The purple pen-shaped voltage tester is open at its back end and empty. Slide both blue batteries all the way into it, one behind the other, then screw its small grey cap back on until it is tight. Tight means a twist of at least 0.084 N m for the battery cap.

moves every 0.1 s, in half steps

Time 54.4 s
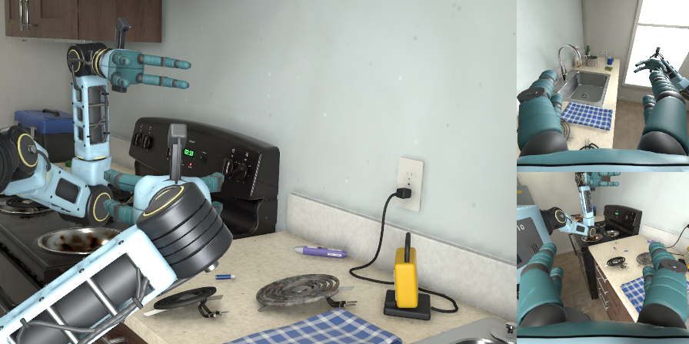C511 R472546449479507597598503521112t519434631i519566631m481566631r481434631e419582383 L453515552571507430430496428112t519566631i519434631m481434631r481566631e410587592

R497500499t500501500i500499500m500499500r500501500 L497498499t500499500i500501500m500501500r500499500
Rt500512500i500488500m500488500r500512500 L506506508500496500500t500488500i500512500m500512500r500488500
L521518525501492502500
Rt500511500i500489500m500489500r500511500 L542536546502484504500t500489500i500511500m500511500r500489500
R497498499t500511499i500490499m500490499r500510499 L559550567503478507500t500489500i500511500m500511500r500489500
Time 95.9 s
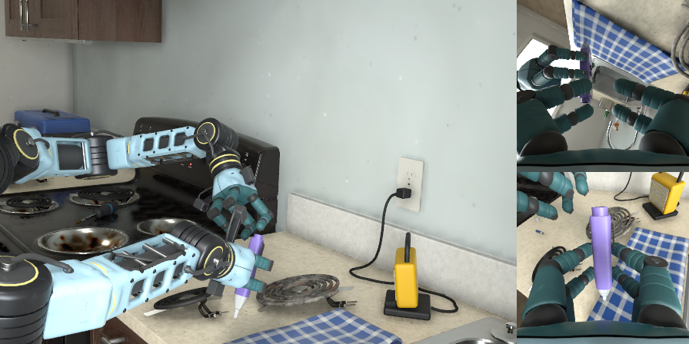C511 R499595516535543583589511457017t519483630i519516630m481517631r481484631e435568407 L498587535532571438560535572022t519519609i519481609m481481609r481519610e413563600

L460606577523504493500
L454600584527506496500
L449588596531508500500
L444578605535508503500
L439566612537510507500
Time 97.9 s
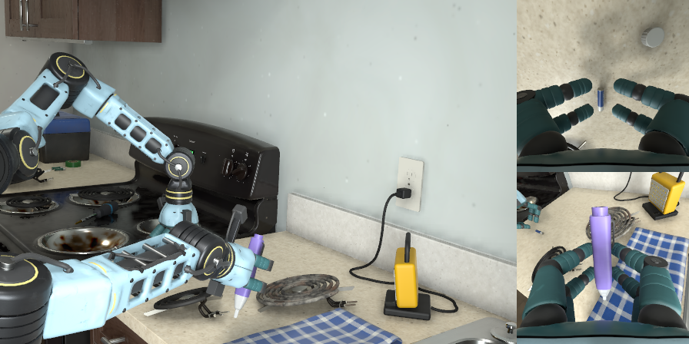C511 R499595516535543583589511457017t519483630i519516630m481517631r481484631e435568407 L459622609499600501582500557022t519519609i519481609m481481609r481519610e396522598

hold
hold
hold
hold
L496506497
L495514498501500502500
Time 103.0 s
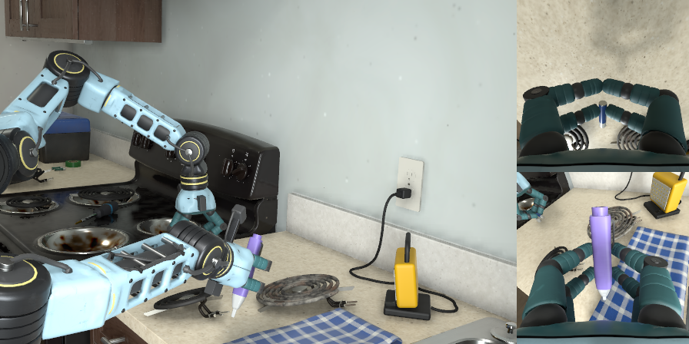C511 R498595516534543584589513457017t519483630i519516630m481517631r481484631e435568407 L473611600508600504591491541000t519506608i519493608m481489609r481511609e398521597

R493498499502500504500 L612468432506542475500
R493498499502500504500 L610468433505542473500
R493498499502498504500t499526488i501459470m501457468r501542468 L605468433505542473500
R493498499502498504500 L602468435504542471500
R493498499i501459470m501457468r501542468 L596468436505542473500
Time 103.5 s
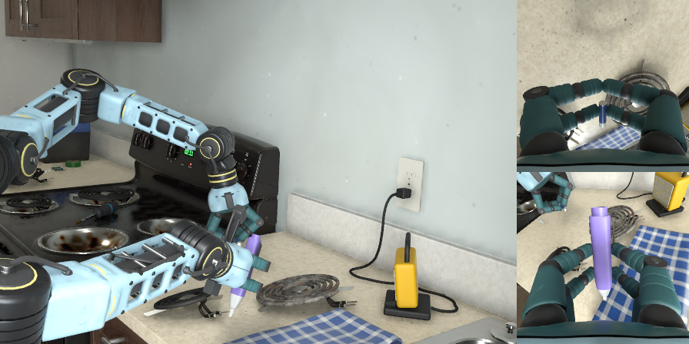C511 R497595516533543584589516457017t518483630i519516630m481517631r481484630e435568407 L495605587526597502596474513000t519506608i519493608m481489609r481511609e407530599

R492498497502500504500i501459471m501457468r501542469 L592466438506542471500
R492498497502500504500 L589466437506544471500
R492498497502500504500 L585466437506544471500
R491498500502500504500 L579468435504544471500
R491498500502500504500 L574468437504542471500
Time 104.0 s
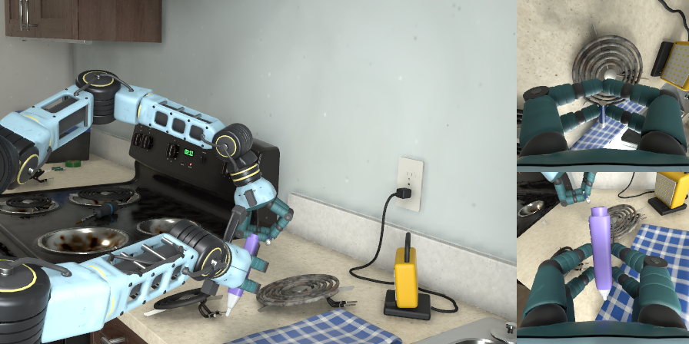C511 R496595516532543585589519458017t518483630i519515630m481517631r481484630e434569407 L513598575542591496589458484000t519506608i519493608m481489609r481511609e416530595

R491498500502500504500 L570466437504542471500
R493498499502500504500 L566466439506542471500
R493498499 L560466440506542471500
R493498499502500504500 L553466441506542471500
R493498499 L547464441505542469500
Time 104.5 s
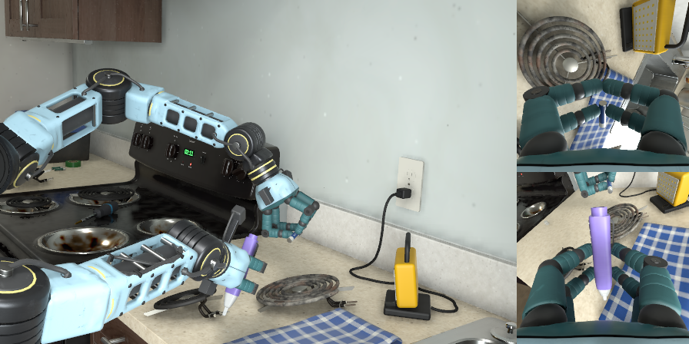C511 R495595517531543585588521458017t518483630i519515630m481517631r481484630e434569407 L526592563556582485571444458000t519506608i519493608m481489609r481511609e423529591

R493498499502500504500 L544464443505542469500
R493498499502500504500 L537464444507542468500
R491498500500500504500 L531466445507540470500
R490498498502500504500 L525464446507540470500
R490498498502498504500 L518464447506540471500
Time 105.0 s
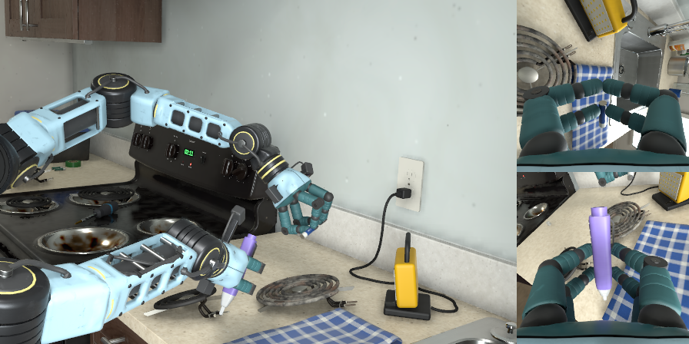C511 R494595517529543585587524458017t518483630i519515630m481517631r481484630e434569406 L534585552565571471544434439000t519506608i519493608m481489609r481511609e425531590

R492498497502498504500 L512464447507540470500
R493498499 L505464446507540470500
R493498499502500504500 L497464448507540470500
R493498499 L491462449507540470500
R493498499502500504500 L483462451508540471500
